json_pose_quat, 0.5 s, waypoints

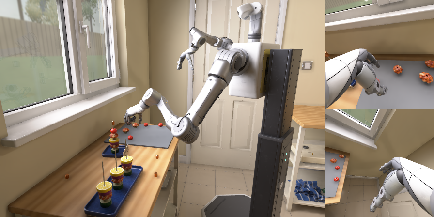R 559 -59 430, 0 0 -100, 100 0 0, 104, tips 9 -10 133, 25 112 135, 7 113 135, -11 113 131. L 607 408 117, 35 -23 -91, -54 -84 0, 43, tips 12 -10 134, 17 -92 135, 7 -47 80, -11 -44 71. Base. Camera -397 1192 536, 67 -70 -26, -73 -69 -1
{"right": {"position": [0.559, -0.059, 0.430], "rotation": [0.001, 0.707, 0.707, -0.001], "gripper": 0.104, "thumb": [0.009, -0.010, 0.133], "index": [0.025, 0.112, 0.135], "middle": [0.007, 0.113, 0.135], "ring": [-0.011, 0.113, 0.131]}, "left": {"position": [0.607, 0.408, 0.117], "rotation": [0.062, 0.937, -0.277, 0.204], "gripper": 0.043, "thumb": [0.012, -0.010, 0.134], "index": [0.017, -0.092, 0.135], "middle": [0.007, -0.047, 0.080], "ring": [-0.011, -0.044, 0.071]}, "base": [0.000, 0.000, 0.000]}

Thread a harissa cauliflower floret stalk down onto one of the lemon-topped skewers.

{"right": {"position": [0.560, -0.060, 0.429], "rotation": [0.000, 0.707, 0.707, -0.002]}, "left": {"position": [0.723, 0.297, 0.084], "rotation": [0.073, 0.926, -0.310, 0.205], "index": [0.017, -0.091, 0.135], "middle": [0.007, -0.047, 0.079], "ring": [-0.011, -0.044, 0.070]}}
